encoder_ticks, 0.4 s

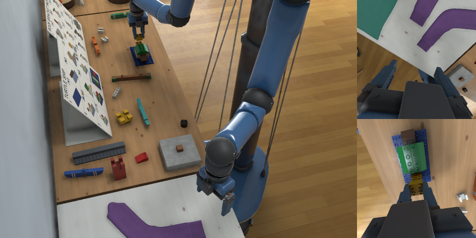R joints 91 8 80 0 -88 -157, 75 -617 94, 0 1 -100, 91 -41 0, 30. L joints 22 23 90 0 -112 -22, 528 394 262, 0 0 -100, 0 -100 0, 94. Torso joints 817. Base. Camera 1017 788 1258, -45 -52 -73, -77 64 2
3080,2139,2956,2048,1045,265,30,2296,2305,3067,2048,771,1800,94,817,0,0,2048

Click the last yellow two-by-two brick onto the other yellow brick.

3077,2145,2929,2048,1066,269,0,2295,2306,3067,2048,771,1801,94,817,0,0,2048
